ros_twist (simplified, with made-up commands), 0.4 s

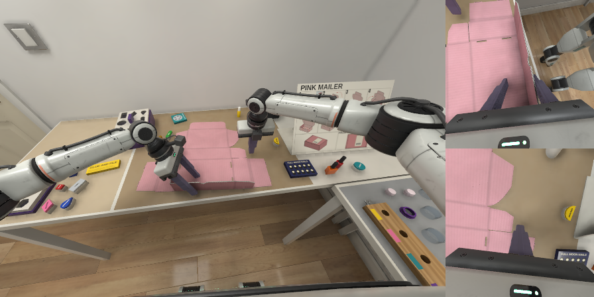R 587 -156 834, 14 -6 -99, -1 -100 6, 0. L 440 86 822, -12 -44 -89, -99 5 11, 67. Base. Head -3 47. Camera 145 -5 1320, 68 -4 -73, -5 -100 0

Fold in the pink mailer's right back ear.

right_twist: {linear: {x: 0.002, y: 0.022, z: -0.042}, angular: {x: -0.02, y: 0.00, z: 0.00}}
right_gripper: {position: 0.000}
left_twist: {linear: {x: 0.000, y: 0.000, z: 0.000}, angular: {x: 0.00, y: 0.00, z: 0.00}}
left_gripper: {position: 0.070}
cmd_vel: {linear: {x: 0.000, y: 0.000}, angular: {z: 0.000}}
head: {pan: 0.00, tilt: 0.00}
